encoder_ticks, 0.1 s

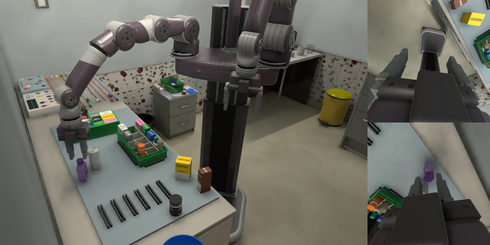R joints 28 83 -4 54 4 45 -52, 554 -436 127, 6 3 -100, 37 -93 0, 36. L joints -18 8 29 119 0 24 18, 336 100 299, 0 0 -100, 0 -100 0, 94. Torso joints 870. Base. Camera 1185 134 718, -83 -24 -50, -28 96 2
2365,2989,2001,2667,2096,2555,1451,36,1845,2139,2383,3397,2047,2321,2252,94,870,0,0,2048

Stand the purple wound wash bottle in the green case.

2365,3069,1997,2593,2096,2553,1449,36,1845,2139,2383,3397,2047,2321,2252,94,871,0,0,2048
